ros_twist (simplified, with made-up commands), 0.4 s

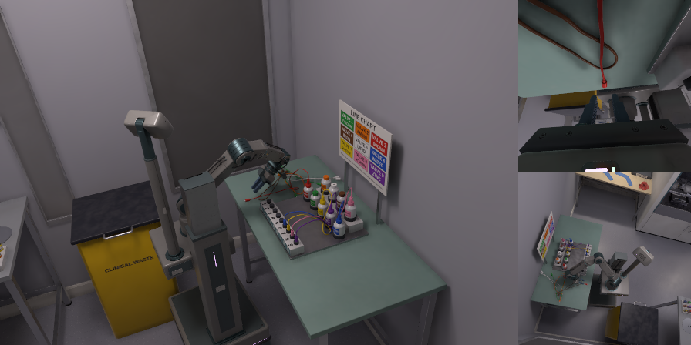R 84 -351 67, 12 70 -70, -99 17 0, 26. Base. Camera -1606 340 1295, 78 -33 -53, -44 -89 -9

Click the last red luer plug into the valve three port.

twist: {linear: {x: 0.000, y: -0.001, z: -0.009}, angular: {x: 0.00, y: 0.00, z: 0.00}}
gripper: {position: 0.026}
cmd_vel: {linear: {x: 0.000, y: 0.000}, angular: {z: 0.000}}
